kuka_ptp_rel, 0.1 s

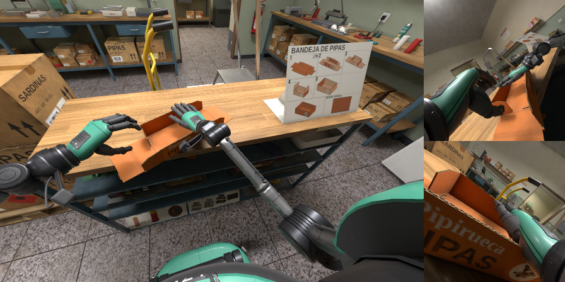R joints 20 13 -25 103 9 -43 9, 589 -44 858, 47 19 -86, 80 33 50, 30, tips 56 104 74, 27 144 96, 5 153 102, -18 145 97, -40 123 85. L joints 13 67 -25 124 124 -11 -64, 475 122 965, 47 -55 -69, -43 53 -73, 56, tips 15 -12 124, 21 -82 125, 5 -83 125, -13 -83 122, -27 -85 109. Torso joints 248. Base. Camera 130 -21 1298, 63 -19 -75, -26 -96 3

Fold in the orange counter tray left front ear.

R: GRIP(27.9)
L: PTP_REL {A1 -5.54, A2 0.89, A3 3.19, A4 3.45, A5 -0.10, A6 1.95, A7 -1.09}
